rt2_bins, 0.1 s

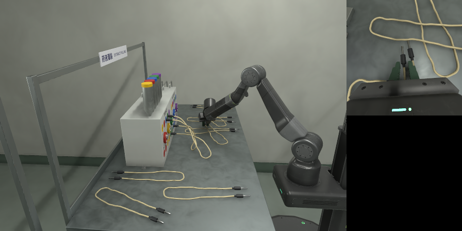R 555 -465 16, 13 -56 -82, -97 -23 1, 22. Base. Camera 547 1106 686, 14 -92 -36, -99 -13 -5

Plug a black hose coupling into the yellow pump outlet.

0 128 128 128 128 128 128 255 128 128 128
